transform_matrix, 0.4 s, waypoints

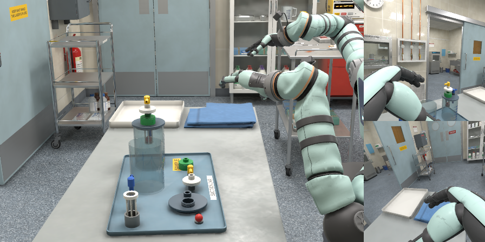R 404 -354 334, 82 14 -55, 12 -99 -7, 81, tips 13 -10 103, 18 89 104, 3 90 105. L 423 138 333, 20 -82 -54, -93 1 -37, 81, tips 13 10 103, 18 -89 104, 3 -89 105. Base. Camera 425 1278 620, 12 -94 -30, -99 -12 -2
right matrix: 0.553 0.119 0.825 0.404 0.007 -0.990 0.139 -0.354 0.833 -0.071 -0.549 0.334; gripper: 0.081; thumb: 0.013 -0.010 0.103; index: 0.018 0.089 0.104; middle: 0.003 0.090 0.105
left matrix: -0.306 -0.930 0.203 0.423 -0.579 0.013 -0.816 0.138 0.756 -0.367 -0.542 0.333; gripper: 0.081; thumb: 0.013 0.010 0.103; index: 0.018 -0.089 0.104; middle: 0.003 -0.089 0.105
base: 0.000 0.000 0.000

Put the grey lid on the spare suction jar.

right matrix: 0.552 0.120 0.825 0.402 0.009 -0.990 0.139 -0.354 0.834 -0.069 -0.547 0.335
left matrix: -0.307 -0.930 0.204 0.421 -0.577 0.011 -0.817 0.138 0.757 -0.368 -0.540 0.333
base: 0.015 -0.092 -0.107
